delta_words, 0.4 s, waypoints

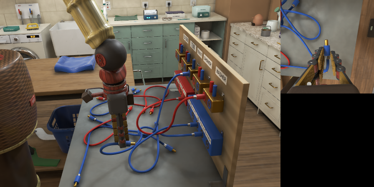R -74 476 659, 3 100 6, 17 5 -98, 16. Base. Camera 664, -2 44 90, 100 4 0

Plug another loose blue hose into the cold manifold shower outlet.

R right 155 down 36 away 40 tipaway 3 cw 6 tipright 11 close 16 B500500500
